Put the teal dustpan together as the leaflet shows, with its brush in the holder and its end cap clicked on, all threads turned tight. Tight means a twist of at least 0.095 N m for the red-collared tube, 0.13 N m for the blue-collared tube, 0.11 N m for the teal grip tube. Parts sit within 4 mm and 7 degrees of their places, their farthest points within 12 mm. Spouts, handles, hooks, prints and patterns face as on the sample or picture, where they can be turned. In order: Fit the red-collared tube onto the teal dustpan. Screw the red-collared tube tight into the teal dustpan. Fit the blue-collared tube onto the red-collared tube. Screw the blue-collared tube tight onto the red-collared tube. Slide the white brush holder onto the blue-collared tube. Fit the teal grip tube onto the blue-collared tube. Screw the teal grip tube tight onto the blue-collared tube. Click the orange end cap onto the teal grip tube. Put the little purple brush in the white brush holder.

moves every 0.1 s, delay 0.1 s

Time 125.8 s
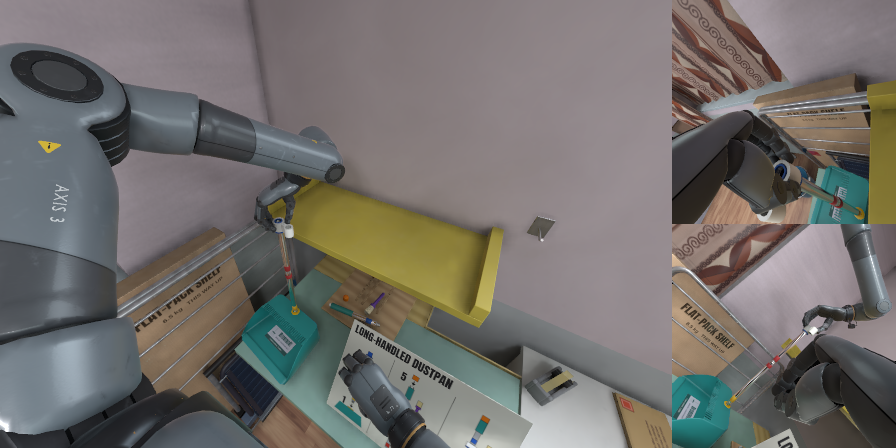C538 R506639298470574560446435554000t515542622i524552625m506552625r487551621e613591227 L463595373499600499599501517022t517474624i525437625m506433624r486440621e433515314 E529538

hold
Lt501492499i500504499m500503499
L500500500500501500500t500497500i500502500m500501500
L500500500500502500500t500501500i500499500m500499500
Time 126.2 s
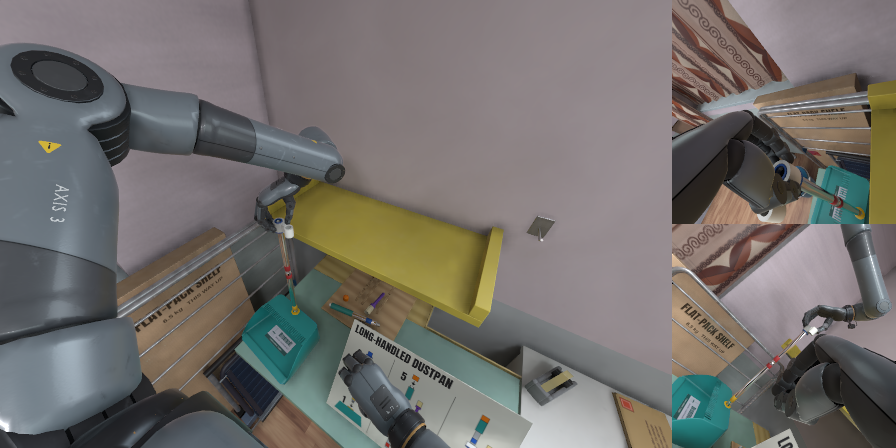C538 R506639298470574560446435554000t515542622i524552625m506552625r487551621e613591227 L463595373499600499599501516023t517474624i525437625m506433624r486440621e433515314 E529538

L499499500i500499500m500499500r500498500
L499497500500501500500t500502500i500498500m500498500r500497500
L500490500t500502500i500497500m500498500r500496500
L501481500t500505500i501493500m500494500r499493500
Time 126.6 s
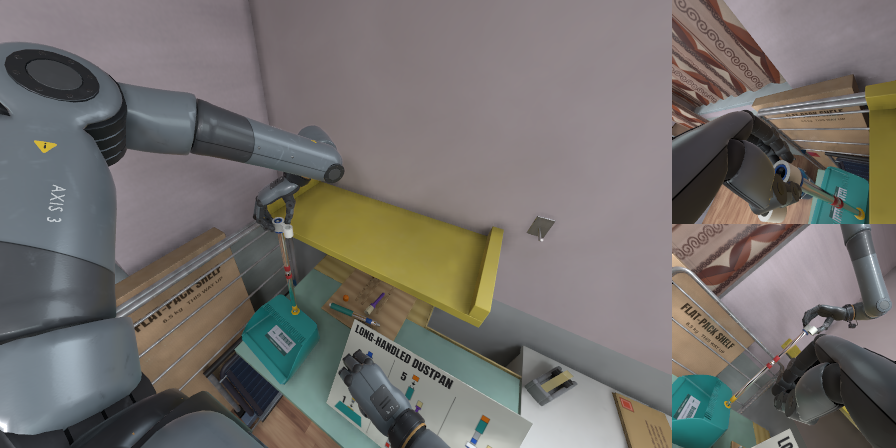C538 R506639298470574560446435554000t515542622i524552625m506552625r487551621e613591227 L463593373499600499599501515028t517477624i525434625m506430624r486437621e432515313 E529538

L498471497500502498500t500506500i501490500m500493500r499489500
L493465492501504494500m500496500r499489500
L485471484503508487500
Ri500498499 L480483478503512481500
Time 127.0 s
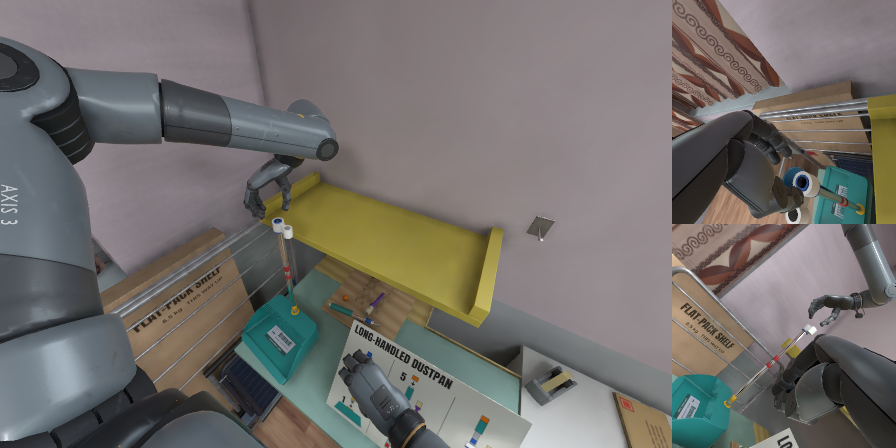C538 R505639298470574560446435554000t515542622i524552625m506552625r487551621e612591227 L461581371506600500599494510040t517482624i526425625m506425624r485426621e425513309 E529538

L480496476503514479500
L484507477502514478500
L490515479501514478500
Ri500498500 L495520481500514478500e464562470
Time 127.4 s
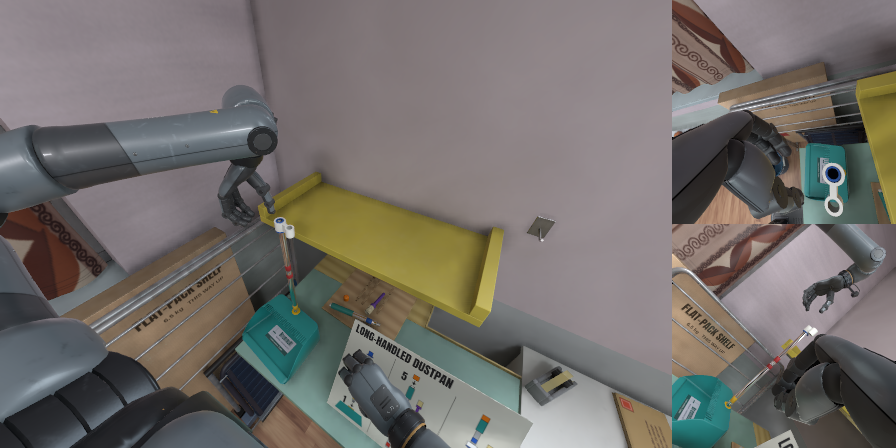C538 R506639298470574560446435554000t515542622i524552624m506552625r487551621e614591228 L455581360541591499590459486041t517482624i526424625m506425624r485424621e393539295 E529538

L500526482499514478500e475554469
L503530482499515479500e483549469
L507535484500515479500e490543472
L512540487500515480500e495534477
